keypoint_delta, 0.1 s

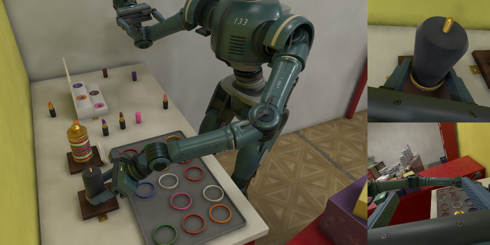R -124 321 982, 47 7 -88, -88 8 -47, 110. L -241 657 579, -84 54 -9, -11 0 99, 60. Base. Camera 703, 0 59 81, 100 0 0

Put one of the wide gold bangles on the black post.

R500500500 L500512500497500513502500483
